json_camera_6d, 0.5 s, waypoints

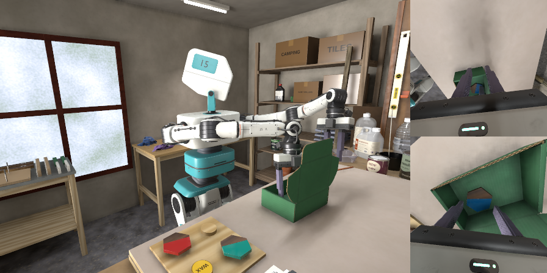R 335 229 823, 4 100 1, 100 -5 6, 87. L 531 89 906, -7 100 -1, 54 3 -84, 38. Base. Camera 502, -3 -98 -22
{"right": {"position": [0.335, 0.229, 0.823], "rotation": [-0.056, -0.007, 0.998, 0.997, -0.045, 0.055], "gripper": 0.087}, "left": {"position": [0.531, 0.089, 0.906], "rotation": [0.839, 0.061, 0.541, 0.540, 0.027, -0.841], "gripper": 0.038}, "base": [0.000, 0.000, 0.000]}

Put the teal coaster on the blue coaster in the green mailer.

{"right": {"position": [0.276, 0.178, 0.782], "rotation": [-0.075, -0.008, 0.997, 0.996, -0.043, 0.075], "gripper": 0.098}, "left": {"position": [0.531, 0.089, 0.907], "rotation": [0.839, 0.061, 0.541, 0.541, 0.026, -0.841], "gripper": 0.038}, "base": [0.000, 0.000, 0.000]}
